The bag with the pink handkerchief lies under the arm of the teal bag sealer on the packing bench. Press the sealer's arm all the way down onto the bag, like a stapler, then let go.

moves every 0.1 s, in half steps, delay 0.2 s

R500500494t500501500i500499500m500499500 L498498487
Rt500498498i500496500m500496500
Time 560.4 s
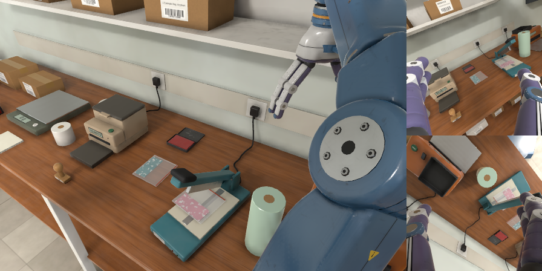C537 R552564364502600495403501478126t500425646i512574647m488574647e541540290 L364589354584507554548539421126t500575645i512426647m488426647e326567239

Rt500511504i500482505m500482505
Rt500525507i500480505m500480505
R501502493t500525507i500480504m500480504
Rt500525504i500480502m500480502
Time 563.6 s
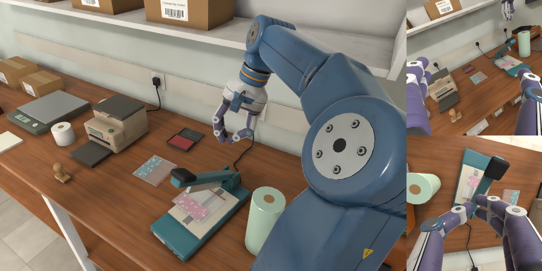C537 R509594376469595500415472545000t500491646i512508647m488508647e539538290 L363589354584507554548538421126t500575645i512426647m488426647e326567239

R477516498
R494504497502504504500
R501498496
hold
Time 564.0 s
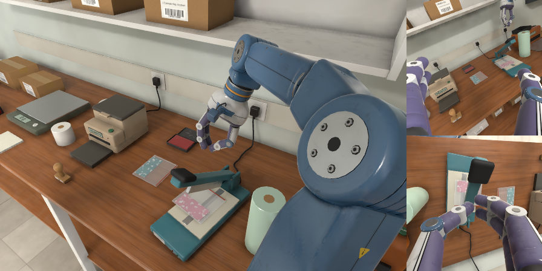C537 R503599377464593503422468553000t500491646i512508647m488508647e538538290 L363589354584507554548538421126t500575645i512426647m488426647e326567239

hold
hold
hold
R504496496
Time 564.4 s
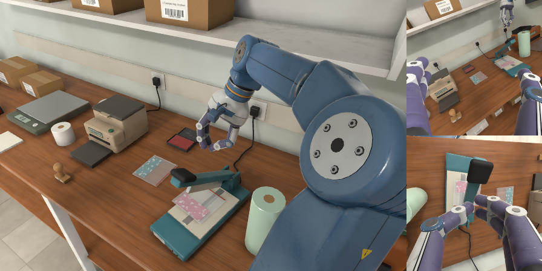C537 R503599377464593504422468553000t500491646i512508647m488508647e539538289 L363589354584507554548538421126t500575645i512426647m488426647e326567239

hold
hold
hold
R480508489497504500500
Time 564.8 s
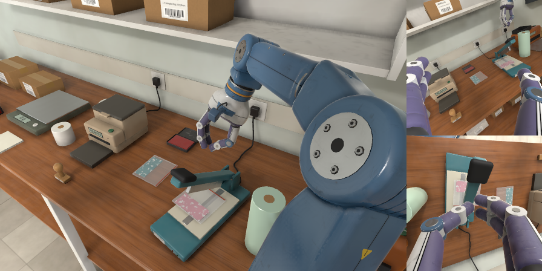C537 R503598377464593504422468553000t500491646i512508647m488508647e539538289 L363589354584507554548538421126t500575645i512426647m488426647e326567239

R457520484496510499500
R443536485496514499500
R440546485496514502500
R453552483494514503500
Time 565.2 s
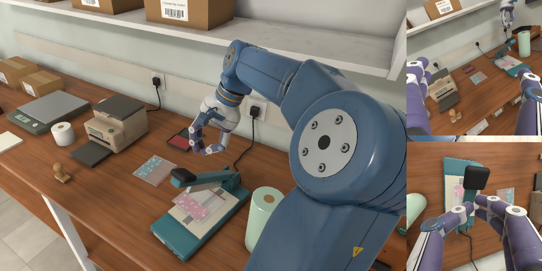C537 R495603375465594503425470559000t500491646i512508647m488508647e533536289 L363589354584507554548538421126t500575645i512426647m488426647e326567239

R471552481494512503500
R479548478
R481544474
R476552467t500499500
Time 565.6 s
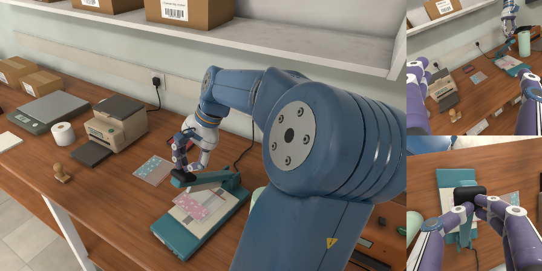C537 R487615372464593503430471565000t500491645i512508647m488508647e529535290 L363589354584507554548538421126t500575645i512426647m488426647e326567239

R473564464
R475574468t500498501
R479576472t500497501
R485566478
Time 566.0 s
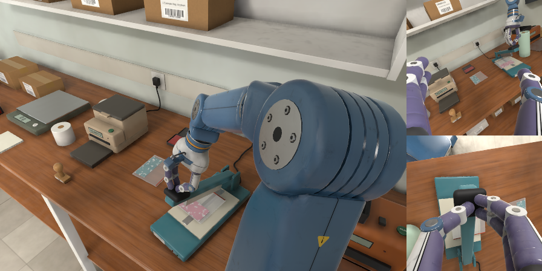C537 R481629365464593503430471565000t500491645i512508647m488508647e525534292 L363589354584507554548538421126t500575645i512426647m488426647e326567239

R491556483
R497544486
R498532490t500498502
R500526492t500498502
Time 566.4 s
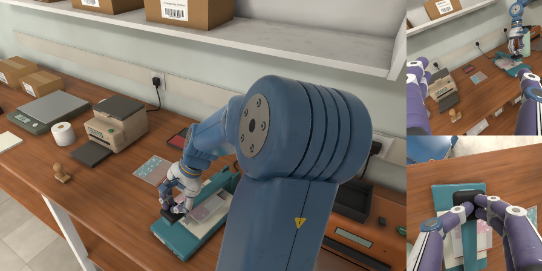C537 R478642362464593503430471565001t500490645i512508647m488508647e522535297 L363589354584507554548538421126t500575645i512426647m488426647e326567239

R501522493500502500500t500499502
R500516494t500497502
Rt500492504
Rt500487505
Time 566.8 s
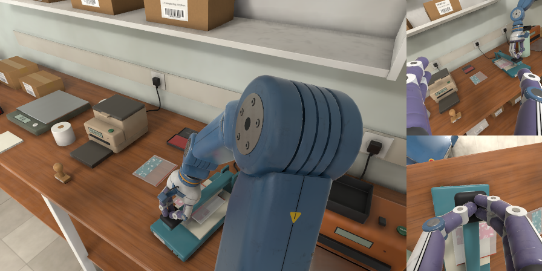C537 R477645361464593504430470565000t500496644i512508647m488508647e521536299 L364588353584507554548539421126t500575645i512426647m488426647e326567239

R501512499t500482505m500499500 L496502493
Rt500478506
Rt500477506
R503506497t500490502i500506499m500507500 L500500492497500500500
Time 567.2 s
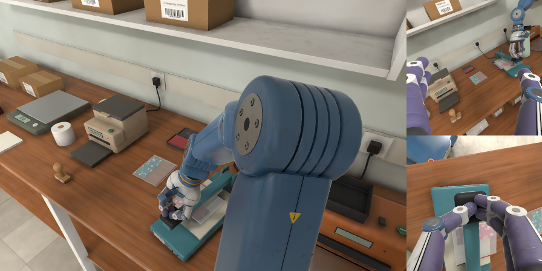C537 R477645361464593504431470565000t500494643i512508647m488507646e521536298 L363589354584507554548539421126t500575645i512426647m488426647e326567239

R508484500t500476502i500517500m500522500
R513456504t500464502i500526500m500527500 L498498490
R519424512t500453499i500532501m500530501
R523408516t500444492i500537500m500538500
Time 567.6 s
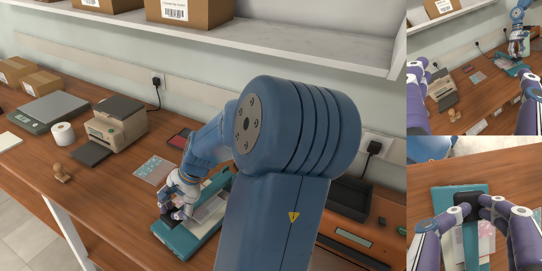C537 R478641363464593503430471566031t500475645i512522647m488524647e523535296 L363589355584507554548538421126t500575645i512426647m488426647e326567239

R530402523t500445488i500541499m500541499
R535408527t500477499m500530499
R536420531t500500505
R535426530t500511507i500506499
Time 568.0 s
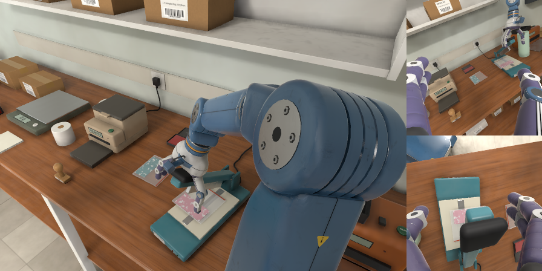C537 R484619369464593503430471565126t500415639i512570647m488572647e528534290 L363589354584507554548538421126t500575645i512426647m488426647e326567239

R522420518
R510412504
R501420496t500501501
R498434493499500499500
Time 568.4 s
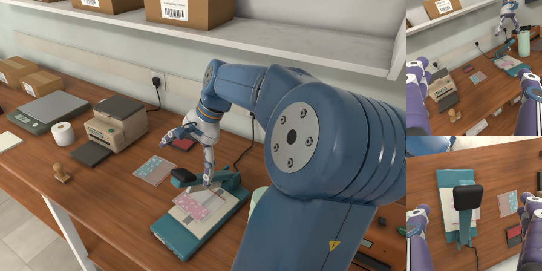C537 R488602373464593503430471566126t500424645i512574646m488574647e528534288 L363589354584507554548538421126t500575645i512426647m488426647e326567239

R500460494
hold
hold
hold
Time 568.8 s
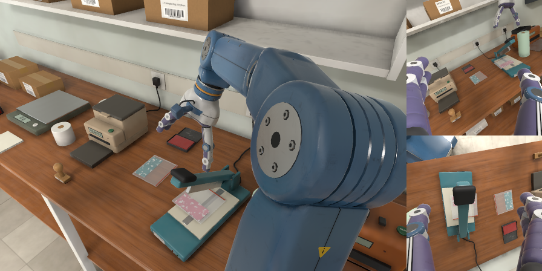C537 R488596373465594502430472566126t500425646i512574646m488574647e525533287 L363589354584507554548538421126t500575645i512426647m488426647e326567239

hold
hold
R501490496
R501488496
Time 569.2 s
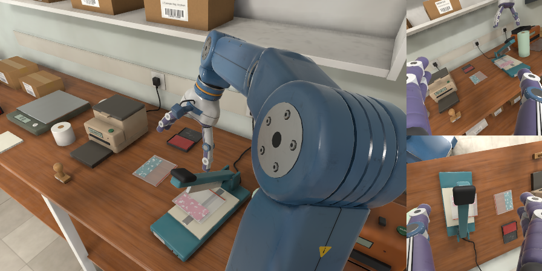C537 R488596373465593502430472566126t500425646i512574646m488574647e525533287 L363589354584507554548538421126t500575645i512426647m488426647e326567239

R500490494
hold
hold
hold
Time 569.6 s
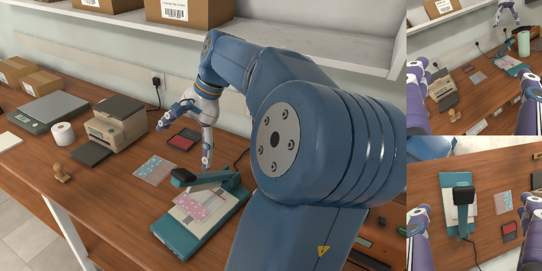C537 R487596373465593502430472566126t500425646i512574646m488574647e525533287 L363589354584507554548538421126t500575645i512426647m488426647e326567239

hold
hold
hold
hold
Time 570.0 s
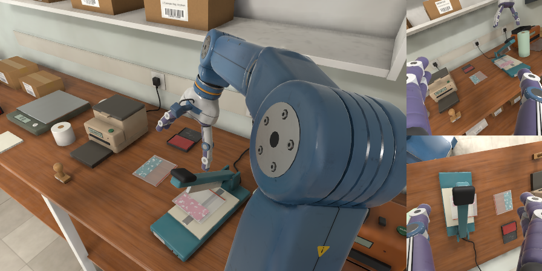C537 R487596373465593502430472566126t500425646i512574646m488574647e525533287 L363589354584507554548538421126t500575645i512426647m488426647e326567239

hold
hold
hold
hold
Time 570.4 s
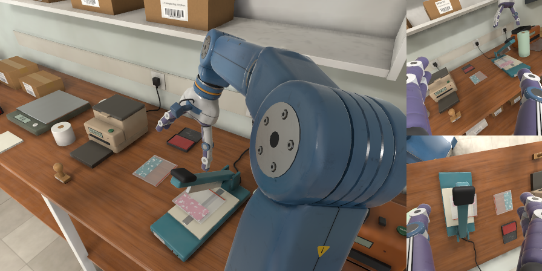C537 R487596373465593502430472566126t500425646i512574646m488574647e525533287 L363589354584507554548538421126t500575645i512426647m488426647e326567239

hold
hold
hold
hold
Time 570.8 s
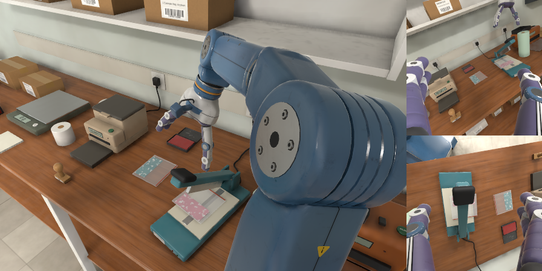C537 R487596373465593502430472566126t500425646i512574646m488574647e525533287 L363589354584507554548538421126t500575645i512426647m488426647e326567239

hold
hold
hold
hold
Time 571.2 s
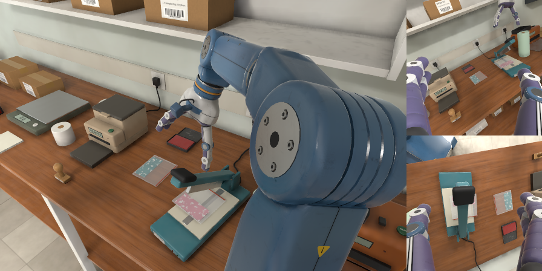C537 R487596373465593502430472566126t500425646i512574646m488574647e525533287 L363589354584507554548538421126t500575645i512426647m488426647e326567239

done
